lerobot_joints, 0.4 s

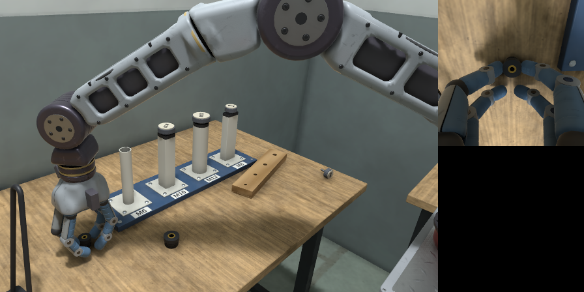R joints -40 60 64 0 56 131, 850 461 784, 0 -1 -100, -1 -100 1, 20, tips 18 -16 147, 18 20 146, -18 11 145, -18 -14 145. Torso joints 357. Base. Camera 318 695 1261, 60 -67 -44, -72 -69 6
{"j1.pos": -40.1, "j2.pos": 60.0, "j3.pos": 64.4, "j4.pos": -0.4, "j5.pos": 56.1, "j6.pos": 130.7, "grip.pos": 16, "thumb_x.pos": 18.1, "thumb_y.pos": -16.2, "thumb_z.pos": 146.8, "index_x.pos": 18.4, "index_y.pos": 20.1, "index_z.pos": 146.3, "middle_x.pos": -18.4, "middle_y.pos": 11.4, "middle_z.pos": 144.6, "ring_x.pos": -18.4, "ring_y.pos": -14.0, "ring_z.pos": 145.0, "t1.pos": 356.9, "forward.pos": 0.0, "left.pos": 0.0, "turn_left.pos": 0.0}

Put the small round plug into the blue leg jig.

{"j1.pos": -39.8, "j2.pos": 57.6, "j3.pos": 67.5, "j4.pos": 0.1, "j5.pos": 53.8, "j6.pos": 130.1, "grip.pos": 3, "thumb_x.pos": 18.1, "thumb_y.pos": -5.6, "thumb_z.pos": 142.9, "index_x.pos": 18.4, "index_y.pos": 6.4, "index_z.pos": 142.6, "middle_x.pos": -18.4, "middle_y.pos": 5.0, "middle_z.pos": 142.3, "ring_x.pos": -18.4, "ring_y.pos": -7.4, "ring_z.pos": 142.9, "t1.pos": 357.0, "forward.pos": 0.0, "left.pos": 0.0, "turn_left.pos": 0.0}
